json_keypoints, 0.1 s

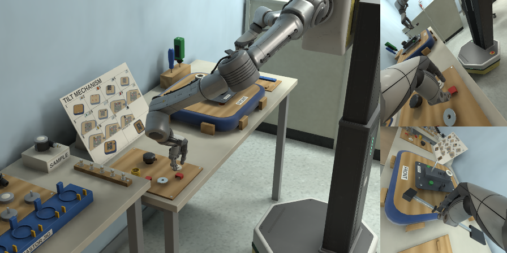R 503 -246 157, 0 0 -100, 58 81 0, 1, tips 17 41 134, 26 58 136, 7 58 135, -11 47 60. L 393 571 60, 0 0 -100, 0 100 0, 18, tips 15 -27 134, 17 -74 136, 7 -47 80, -11 -44 71. Base. Camera -458 1999 1116, 43 -77 -48, -87 -49 0
{"right": {"points": [503.1, -246.2, 277.1, 496.8, -255.0, 157.2, 509.0, -237.9, 157.1], "thumb": [17.0, 40.8, 133.7], "index": [25.9, 57.6, 135.7], "middle": [7.2, 58.4, 134.8], "ring": [-10.8, 47.0, 60.2]}, "left": {"points": [393.1, 571.3, 179.6, 392.7, 590.0, 59.5, 392.6, 552.2, 59.6], "thumb": [14.7, -26.7, 133.8], "index": [16.5, -74.5, 135.6], "middle": [6.7, -47.0, 80.2], "ring": [-10.8, -43.5, 71.4]}, "base": [0.0, 0.0, 0.000]}

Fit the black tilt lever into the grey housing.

{"right": {"points": [515.5, -216.1, 294.5, 509.0, -223.0, 174.4, 523.3, -209.0, 174.5], "thumb": [24.0, 87.8, 104.6], "index": [18.4, 30.1, 120.0], "middle": [4.4, 35.4, 120.0], "ring": [-10.8, 47.1, 60.2]}, "left": {"points": [393.1, 571.4, 179.4, 392.7, 590.2, 59.4, 392.6, 552.1, 59.5], "thumb": [15.0, -26.6, 133.8], "index": [16.3, -74.3, 135.6], "middle": [6.4, -46.4, 80.0], "ring": [-10.8, -43.6, 71.4]}, "base": [0.0, 0.1, 0.000]}
